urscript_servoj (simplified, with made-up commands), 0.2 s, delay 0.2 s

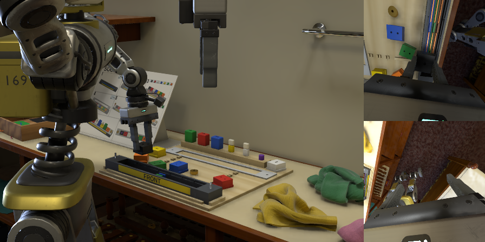R joints -3 115 32 112 -56 104 -145, 312 -345 1229, 0 0 -100, 0 -100 0, 110. L joints 61 122 -110 136 70 -42 -30, 150 404 887, 10 -10 -99, -74 -67 -1, 38. Torso joints 472. Base. Camera 273 -1180 1361, 0 97 -24, 100 0 0
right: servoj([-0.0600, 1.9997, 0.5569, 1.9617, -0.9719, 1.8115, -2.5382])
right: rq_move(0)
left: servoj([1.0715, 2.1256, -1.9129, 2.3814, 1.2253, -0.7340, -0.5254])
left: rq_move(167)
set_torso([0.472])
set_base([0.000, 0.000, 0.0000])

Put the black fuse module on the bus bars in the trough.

right: servoj([-0.0609, 1.9993, 0.5562, 1.9632, -0.9733, 1.8096, -2.5378])
left: servoj([1.0330, 2.2734, -2.0248, 2.3420, 1.2770, -0.6029, -0.6690])
left: rq_move(178)
